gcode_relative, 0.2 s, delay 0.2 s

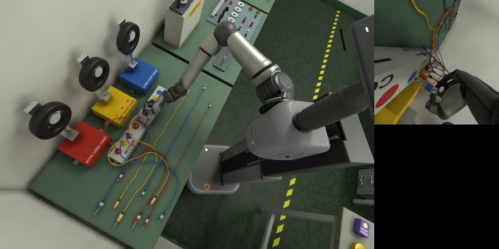R 560 -171 105, 93 -9 -36, 12 99 6, 5, tips 15 26 90, 15 49 92, 5 37 54, -8 36 48. Base. Camera 474 205 891, -15 -36 -92, -99 -2 17

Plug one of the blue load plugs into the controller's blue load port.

G91 G1 X-0.3 Y0.2 Z-1.8 A0.0 B0.0 C0.0 S0.0
